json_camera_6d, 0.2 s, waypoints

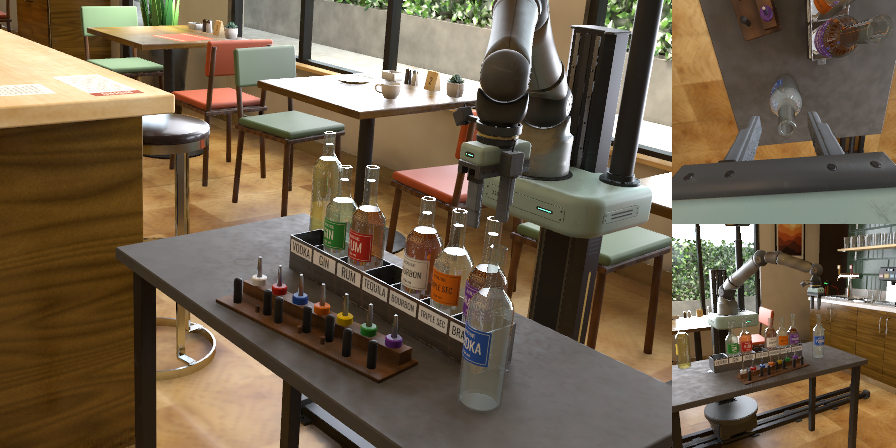R 240 -11 1409, -6 95 32, 80 -14 58, 54. Base. Camera 749, 6 -94 -32
{"arm": {"position": [0.240, -0.011, 1.409], "rotation": [-0.592, -0.293, 0.750, 0.803, -0.144, 0.578], "gripper": 0.054}, "base": [0.000, 0.000, 0.000]}

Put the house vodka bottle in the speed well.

{"arm": {"position": [0.248, 0.030, 1.413], "rotation": [-0.592, -0.293, 0.750, 0.803, -0.144, 0.578], "gripper": 0.054}, "base": [0.000, 0.000, 0.000]}
